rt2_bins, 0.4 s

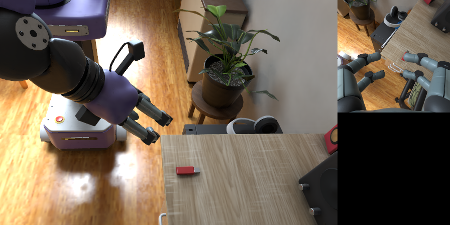R 537 301 888, -20 62 -76, 83 52 21, 40, tips 18 -31 136, 18 25 130, -18 25 130, -18 -25 130. Camera 808 268 1240, -62 15 -77, 9 99 12

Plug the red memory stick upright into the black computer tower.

0 142 155 102 151 157 84 167 128 130 126 128 128 128 128 128 128 128 128 128
